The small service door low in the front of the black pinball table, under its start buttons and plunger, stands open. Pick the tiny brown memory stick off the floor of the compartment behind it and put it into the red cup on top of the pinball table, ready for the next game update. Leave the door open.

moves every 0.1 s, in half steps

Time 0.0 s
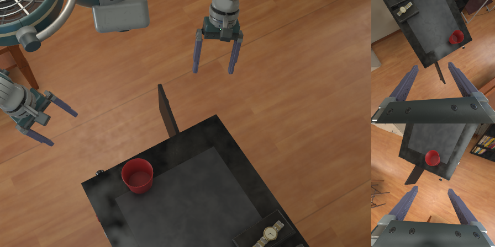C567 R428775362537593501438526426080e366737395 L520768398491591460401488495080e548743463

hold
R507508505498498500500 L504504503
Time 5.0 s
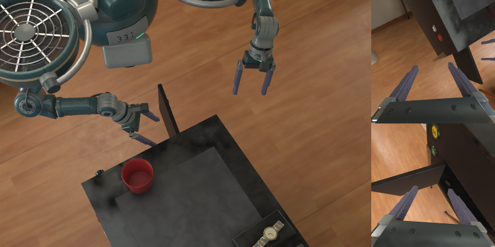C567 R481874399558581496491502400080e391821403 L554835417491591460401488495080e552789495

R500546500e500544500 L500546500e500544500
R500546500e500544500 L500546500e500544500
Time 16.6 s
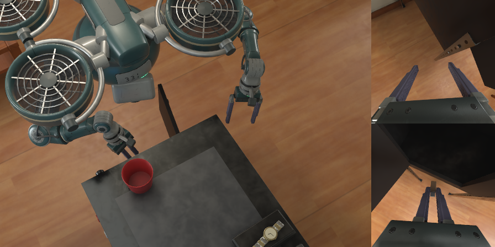C567 R464907386542587474437507423015e388875400 L554891417491591460401488495080e552847495

R500476500e500472498 L500476500e500474500
R500468500e500466500 L500468500e500466500
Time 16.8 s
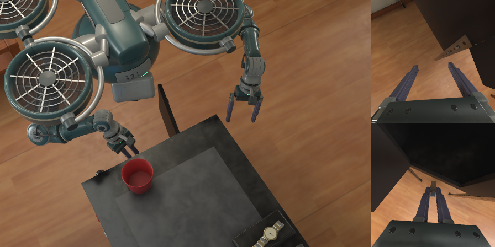C567 R464904386542587474437507423015e388872400 L554888417491591460401488495080e552844495

R500460500e500460500 L500460500e500460500
R500454500e502456498 L500452500e500456500
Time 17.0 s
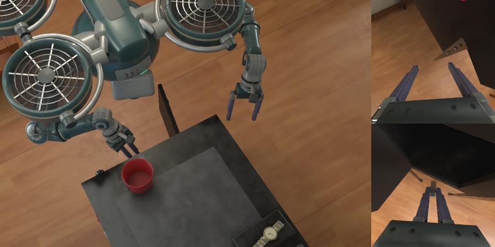C567 R464901386542587474437507423015e388868400 L554885417491591460401488495080e552840495

R500446500e505454497 L500446500e500454498
R500448500e505454497 L500448500e500454498
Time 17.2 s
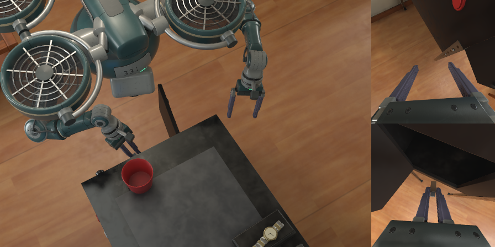C567 R464894386542587474437507423015e388864400 L554878417491591461401488495080e552835494

R500454500e502456498 L500454500e500456500
R500458500e502458500 L500458500e500458500
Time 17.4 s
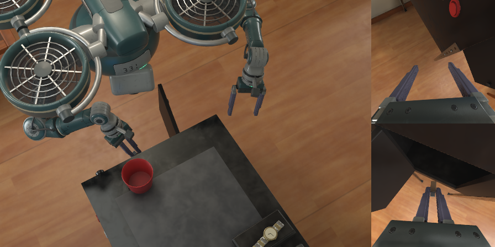C567 R464890386541587474437507423015e388859400 L554873417491591461401488495080e552831494

R500458500e502458500 L500458500e500458500
R500458500e500456500 L500458500e500458500
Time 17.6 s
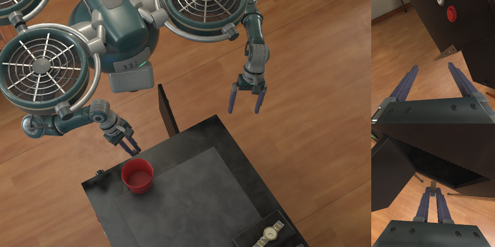C567 R464885386542587474437507423015e388855400 L554869417491591460401488495080e552827494

R500456500e500456500 L500458500e500458500
R500458500e500456500 L500458500e500456500
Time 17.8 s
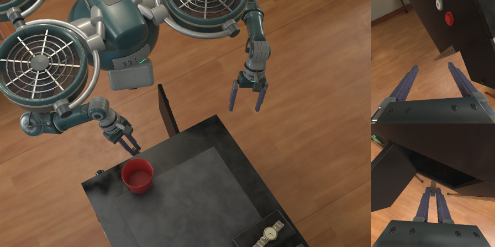C567 R464881386542587474437507423015e388851399 L554865417491591461401488495080e552822494

R500458500e500456500 L500458500e500456500
R500460500e500458502 L500460500e500458500
